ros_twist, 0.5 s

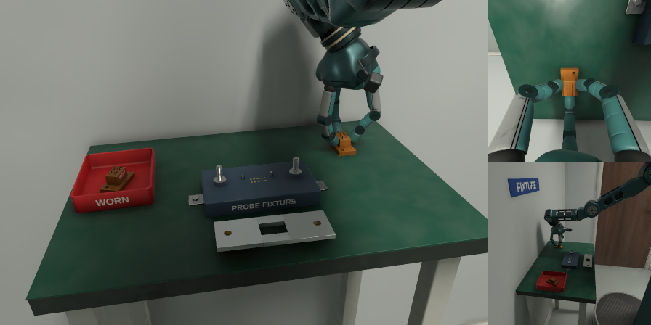R 548 217 27, 1 0 -100, -3 100 0, 21, tips 0 -19 153, 17 10 154, -15 9 153. Base. Camera -102 129 326, 81 34 -48, 37 -93 -4

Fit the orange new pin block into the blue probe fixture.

twist: {linear: {x: 0.000, y: 0.000, z: -0.001}, angular: {x: 0.00, y: 0.00, z: 0.00}}
gripper: {position: 0.003}
thumb: {thumb_x: 0.000, thumb_y: 0.021, thumb_z: -0.010}
index: {index_x: -0.023, index_y: -0.013, index_z: -0.012}
middle: {middle_x: 0.020, middle_y: -0.010, middle_z: -0.012}
cmd_vel: {linear: {x: 0.000, y: 0.000}, angular: {z: 0.000}}
